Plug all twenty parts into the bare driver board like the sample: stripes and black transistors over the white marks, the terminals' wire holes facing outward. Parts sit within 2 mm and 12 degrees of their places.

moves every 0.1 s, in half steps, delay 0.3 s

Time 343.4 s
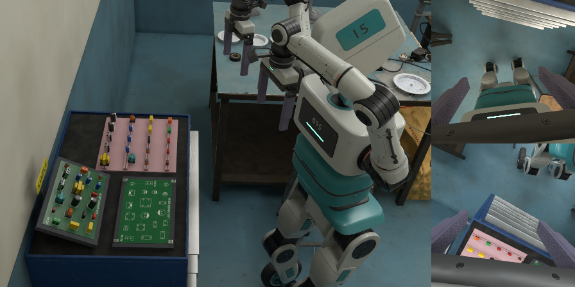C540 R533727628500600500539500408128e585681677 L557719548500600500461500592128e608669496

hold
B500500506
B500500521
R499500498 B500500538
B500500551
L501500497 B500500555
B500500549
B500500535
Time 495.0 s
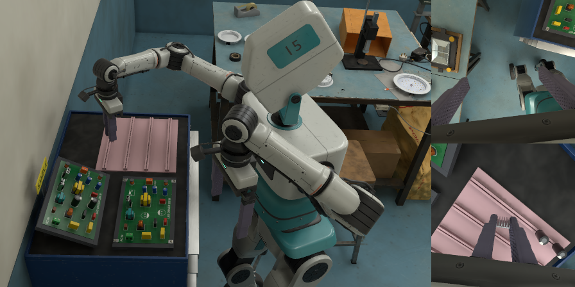C540 R431781586499600500440500580023e482730640 L524719451500600500460500592128e587686428

R532500430500400500500
R533500430499398498500
R533500430499398498500e482494458
R531500429498398501500e483492455
R531500429498398501500
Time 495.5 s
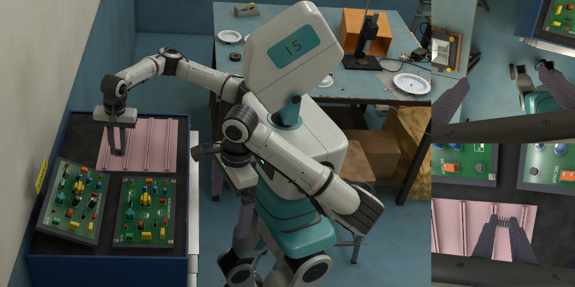C540 R440782566500600500400500494023e476730630 L524719451500600500460500592128e587686428

R532500430500400500500
R530502433500404500500
R527506441500416500500
R521510452497432499500
R513516469497456499500
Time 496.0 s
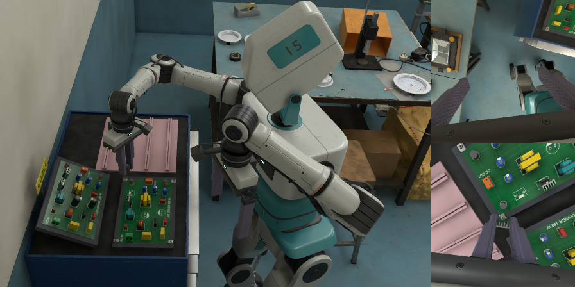C540 R450782546500600500449500414023e471729616 L524719451500600500460500592128e587686428

R507522486500478500500
R503520497500492500500
R500514500
R498508501
hold
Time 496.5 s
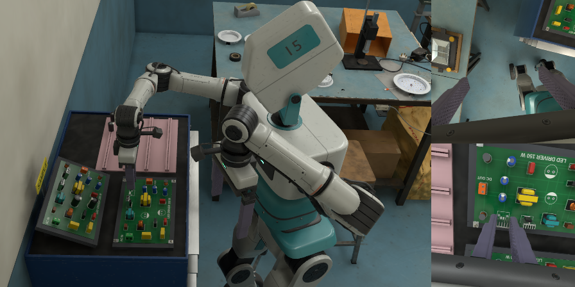C540 R455785535500600500502500400023e469731607 L524719451500600500460500592128e587686428

R500500500
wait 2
R503504501
R503508501
R501510502
R500512500
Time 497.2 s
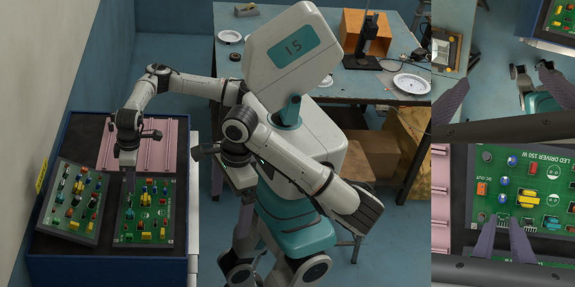C540 R455787535500600500502500400023e469732608 L524719451500600500460500592128e587686428

R500512500
R500510500
hold
hold
hold
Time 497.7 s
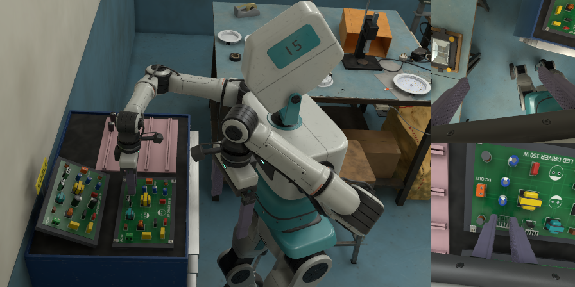C540 R455790535500600500502500400023e469734608 L524719451500600500460500592128e587686428

R500502500500500500511
hold
hold
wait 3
R500494500
R500484500
